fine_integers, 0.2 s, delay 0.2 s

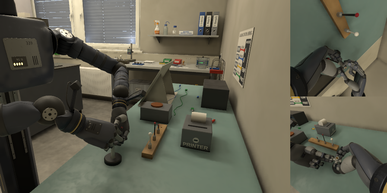R 531 -14 933, -15 60 -78, 97 24 0, 19, tips 15 29 124, 23 63 125, 6 63 125, -10 43 56, -22 42 50. L 523 22 930, 25 -97 0, -29 -7 95, 20, tips 15 -30 124, 24 -65 125, 6 -65 125, -10 -40 66, -22 -39 60. Camera 853 -439 1244, -41 86 -29, 90 44 2
53078,-1449,93288,-15745,-20186,-5513,1887,1507,2921,12386,2333,6315,12484,588,6300,12477,-968,4312,5559,-2205,4187,5047,52324,2202,93042,15837,-379,4373,1969,1517,-3003,12413,2397,-6469,12521,648,-6475,12489,-1011,-4029,6592,-2159,-3871,5959

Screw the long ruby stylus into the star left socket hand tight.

53127,-1443,93158,-15758,-20171,-5479,431,1595,4325,12008,2248,5701,12310,626,5703,12203,-978,4334,5554,-2143,4107,5091,52508,2238,92935,15105,4174,-295,1237,1524,-3631,12245,2297,-5978,12423,648,-5984,12391,-1011,-4029,6492,-2122,-3854,5880
